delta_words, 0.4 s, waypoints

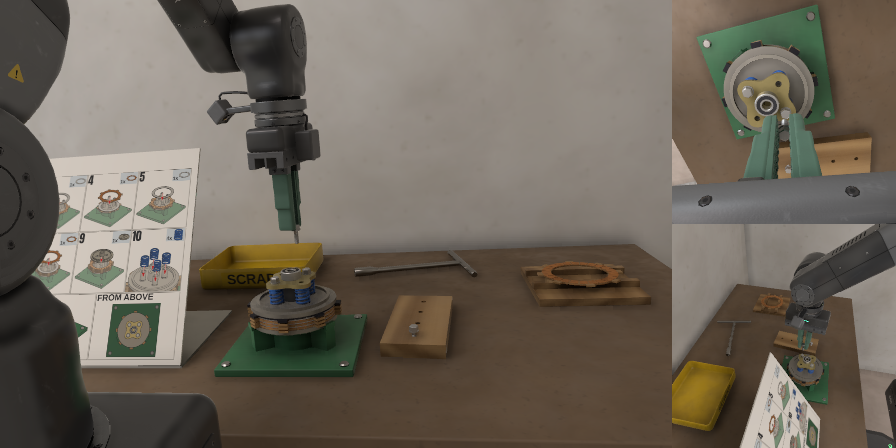R -71 139 696, 0 100 0, 30 0 95, 8. Base. Camera 1128, -2 21 98, 100 8 0

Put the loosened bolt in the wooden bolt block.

R right 70 down 10 cw 34 close 8 B500500500
